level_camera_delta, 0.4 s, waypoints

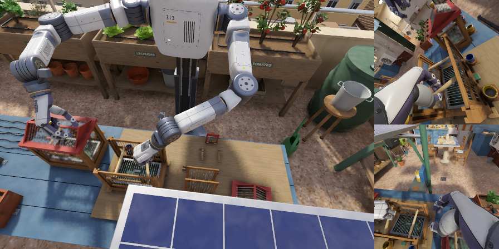R -399 554 373, 56 83 -5, -29 14 -95, 29, tips 15 25 125, 24 69 126, 6 69 125, -10 40 66, -21 39 59. L -149 720 332, 2 99 -11, 99 0 17, 7, tips 15 -36 125, 24 -58 126, 6 -58 126, -10 -42 56, -22 -41 51. Base. Camera 923, 2 81 59, 100 -3 0

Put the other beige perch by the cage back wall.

R499500500500500500501t500500500i500500499m500500500r500500500l500500500 L500509500500529500493t501485495i499507498m499509496r500500500l500500500 B500500500
